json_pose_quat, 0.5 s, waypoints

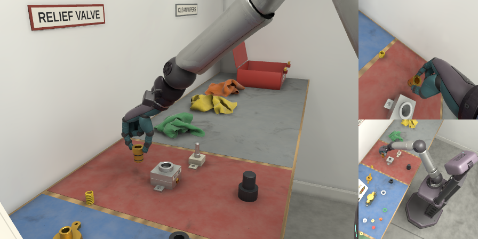R 670 -13 103, 1 -1 -100, 100 10 1, 14, tips 15 28 124, 16 69 125, 6 44 65, -9 40 58, -21 40 53. Camera 201 579 461, 47 -81 -35, -86 -50 0
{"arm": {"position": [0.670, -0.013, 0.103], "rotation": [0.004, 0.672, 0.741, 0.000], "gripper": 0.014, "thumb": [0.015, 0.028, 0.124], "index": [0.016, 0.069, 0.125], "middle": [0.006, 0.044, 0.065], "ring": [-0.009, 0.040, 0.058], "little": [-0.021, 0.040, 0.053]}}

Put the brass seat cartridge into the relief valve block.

{"arm": {"position": [0.603, -0.043, 0.114], "rotation": [0.002, 0.672, 0.741, -0.001], "gripper": 0.000, "thumb": [0.016, 0.041, 0.121], "index": [0.017, 0.056, 0.122], "middle": [0.006, 0.045, 0.062], "ring": [-0.010, 0.042, 0.057], "little": [-0.021, 0.040, 0.052]}}
